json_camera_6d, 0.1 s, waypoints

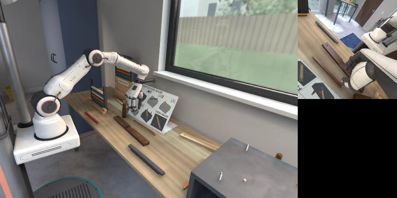R -91 74 1273, 5 89 45, -57 40 -72, 26, tips 21 43 176, 33 90 178, 9 90 178, -14 57 94, -30 55 84. Base. Camera 1461, 5 -92 -38
{"arm": {"position": [-0.091, 0.074, 1.273], "rotation": [0.823, 0.217, -0.526, -0.566, 0.398, -0.722], "gripper": 0.026, "thumb": [0.021, 0.043, 0.176], "index": [0.033, 0.090, 0.178], "middle": [0.009, 0.090, 0.178], "ring": [-0.014, 0.057, 0.094], "little": [-0.030, 0.055, 0.084]}, "base": [0.000, 0.000, 0.000]}

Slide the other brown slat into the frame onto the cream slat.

{"arm": {"position": [-0.065, 0.104, 1.260], "rotation": [0.742, 0.279, -0.610, -0.671, 0.304, -0.676], "gripper": 0.026, "thumb": [0.021, 0.043, 0.176], "index": [0.033, 0.090, 0.178], "middle": [0.009, 0.090, 0.178], "ring": [-0.014, 0.057, 0.094], "little": [-0.030, 0.055, 0.085]}, "base": [0.000, 0.001, 0.000]}
